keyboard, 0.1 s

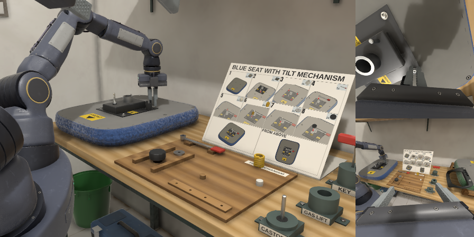R -61 -24 375, 43 41 80, 89 -5 -45, 110. L -102 302 1281, 0 100 0, 97 0 26, 7. Base. Camera 391, 0 28 96, 100 0 0

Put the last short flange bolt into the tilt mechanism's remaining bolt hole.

L> d1 e11 x7
